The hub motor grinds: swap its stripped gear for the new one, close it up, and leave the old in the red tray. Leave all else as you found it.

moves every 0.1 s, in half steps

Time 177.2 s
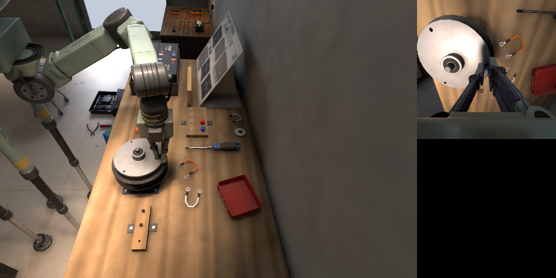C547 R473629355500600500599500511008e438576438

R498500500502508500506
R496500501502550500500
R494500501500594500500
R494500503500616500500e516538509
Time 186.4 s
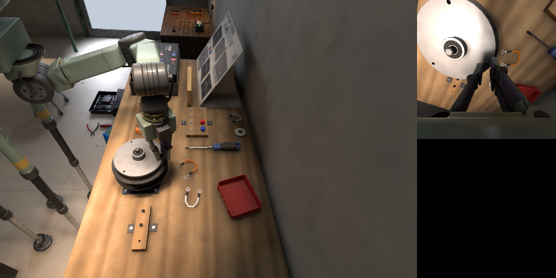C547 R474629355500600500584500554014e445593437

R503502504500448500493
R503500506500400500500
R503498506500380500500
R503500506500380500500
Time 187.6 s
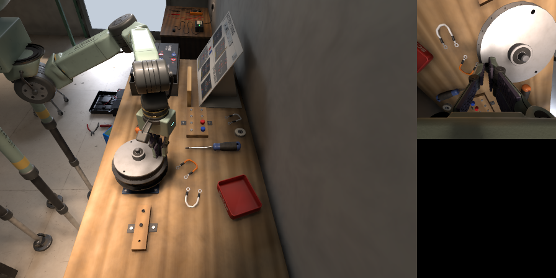C547 R473629358500600500402500520008e440581441

R494500501500378500500e503508504
R494500499502376500500
R493500497500376500500e502502498
R495500497500378500500e500500500
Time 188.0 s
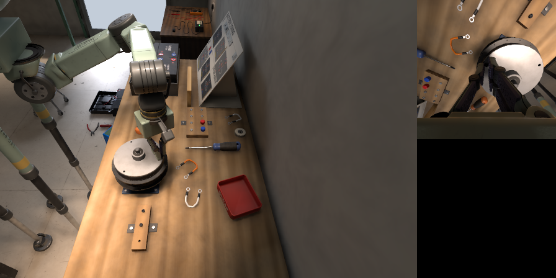C547 R472629358500600500424500435008e439581441

R497500496500380500500e504506497
R497500496500380500500e501500496
R499500494500378500500e501500496
R499500494500380500500e501500496
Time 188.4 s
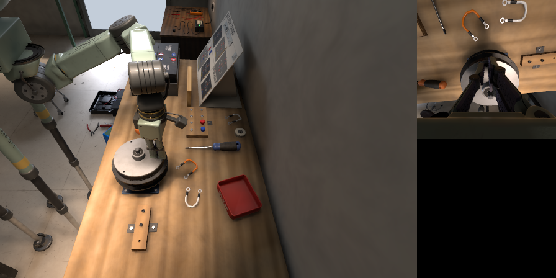C547 R471629357500600500503500400008e440581440

R501500496500382500500e503502493
R503500495500378500500e503504493
R503500495500378500500
R506500497500378500500e501500496
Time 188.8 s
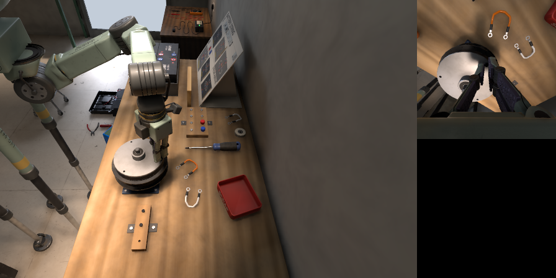C547 R472629355500600500579500439008e440581439

R506500499500378500500e501500496
R506500499500386500500
R504500499500428500500
hold
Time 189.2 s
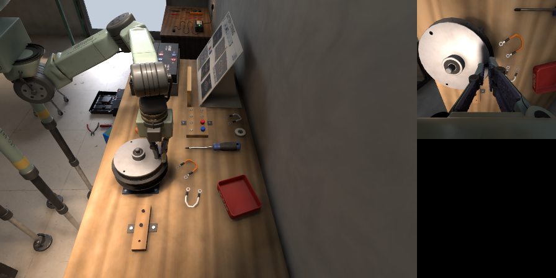C547 R473629355500600500600500509008e439579438

hold
hold
R496500501500550500506
R494500501500598500500
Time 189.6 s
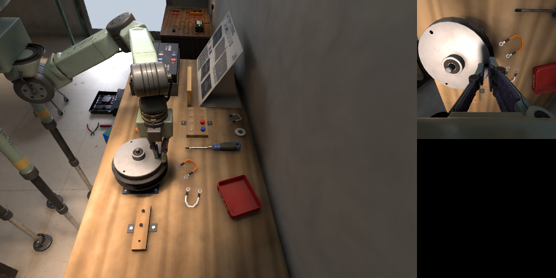C547 R473629355500600500600500498009e439580438

R494500501500620500500
R494500503500620500500e515536503
R495502505500622500500
R497502507500622500500
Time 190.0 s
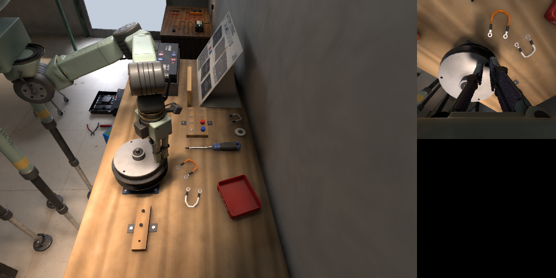C547 R471629356500600500561500421014e442587439

R499500506502620500500
R499500504500620500500
R499500506500622500500e501504504
R501500506500620500500
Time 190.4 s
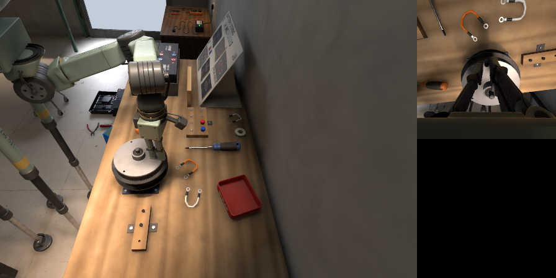C547 R471629357500600500477500403014e443591440

R503498506500622500500e499500504
R505500503500622500500e498496502
R507500505500622500500
R507500503500620500500e498494500
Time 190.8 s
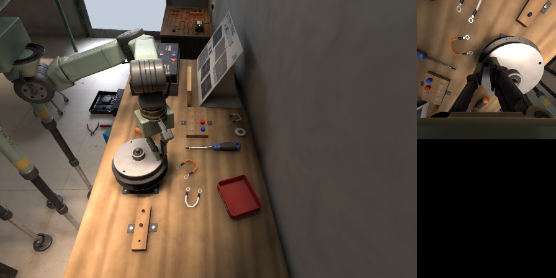C547 R472629358500600500410500457014e444591441

R506502501502622500500
R506500499502622500500
R506500497500620500500e499496496
R506500497500620500500
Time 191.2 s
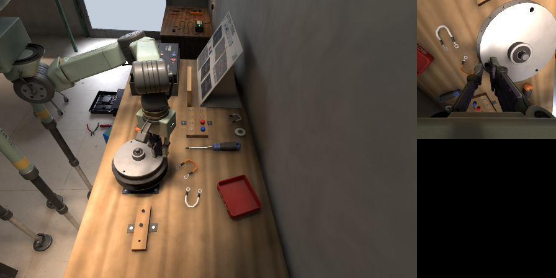C547 R474629358500600500410500544014e444591440

R504498497500620500500e503502493
R503500493500620502500e499494496
R503502493500620500500
R501500494500624500500e503502493
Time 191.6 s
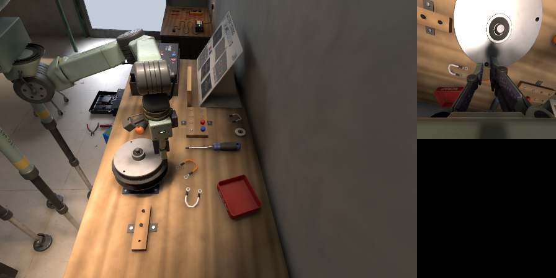C547 R474629357500600500478500598014e444591439

R499500494500620500500e499492494
R499500494500622500500
R497500494500620500500
R497500494500614500500
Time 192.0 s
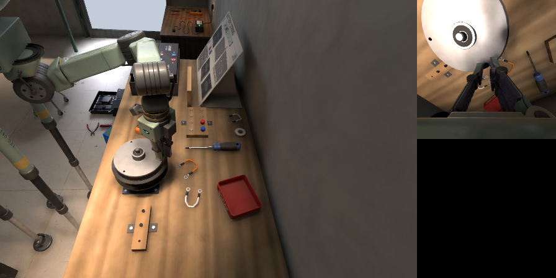C547 R474629356500600500562500579014e445592438

R497500496502572500500
R498500500500526500500
R500500500500504500500
hold
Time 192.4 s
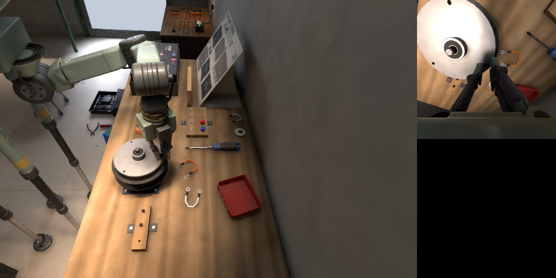C547 R474629355500600500584500555014e445594437

R500500500500492500493
R503500504500450500500
R505500505500404500500
R503500506500384500500
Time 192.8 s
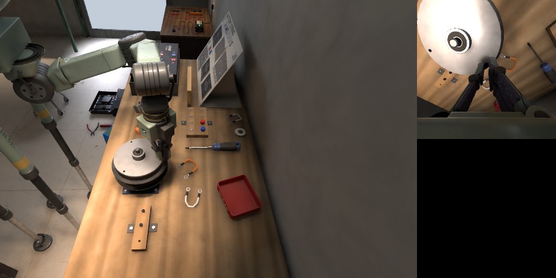C547 R474629356500600500560500580008e445592437

R503500506500378500500
R501500506500380500497
R499500506500378500500
R499500506500380500500e483464509
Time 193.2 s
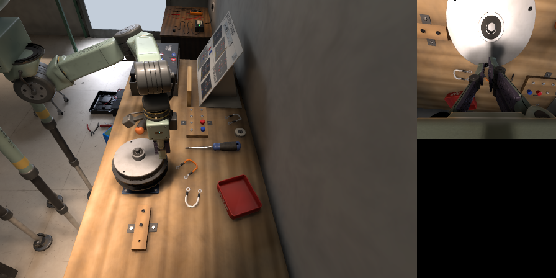C547 R474629357500600500474500597008e442587439

R497500507502382500500
R497500505502380500500e489478504
R495500505500380500500e497494505
R494500503500380498500e497494505
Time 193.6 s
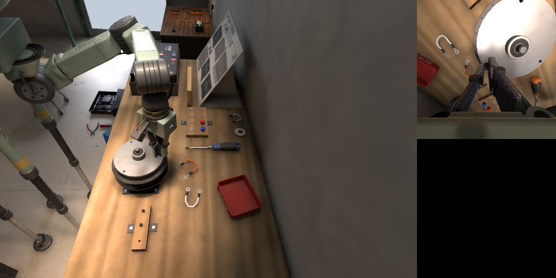C547 R473629358500600500409500541008e440582441

R494500501500378500500e499500504
R494500501500380500500e498496500
R494500499500380500500e502506502
R495500497500378500500
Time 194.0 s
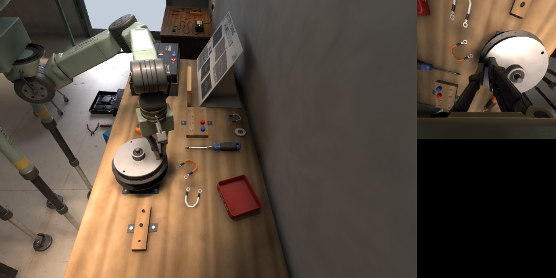C547 R472629358500600500411500455008e440582441

R495500497500378500500e502502498
R497500496500378500500e501500496
R497500494500380500500e503506495
R499500494500380500500e501498494
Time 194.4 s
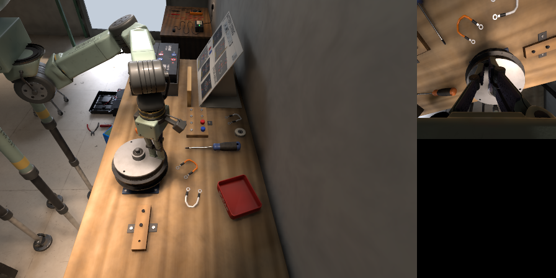C547 R471629357500600500480500402008e440582440

R501500494500378500500e503502493
R501500496500380500500e501500496
R503500495500380500500e499496496
R503500495500380500500e501500496
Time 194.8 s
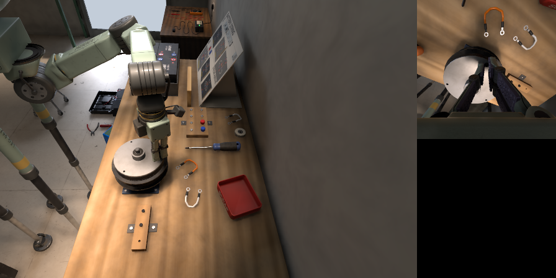C547 R472629356500600500563500423008e440581439

R506500497500378500500
R506500497500378500500
R506500499500388498500e487474496
R504500499500428498500
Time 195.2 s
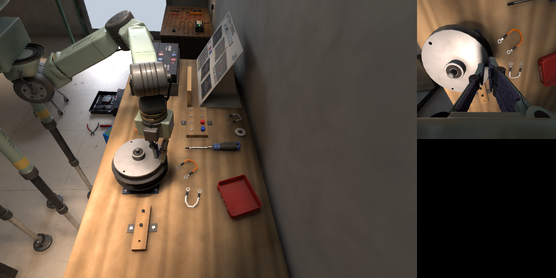C547 R473629355500600500600500499008e438577438

hold
R500500500500496500500
hold
R500500500500508500506
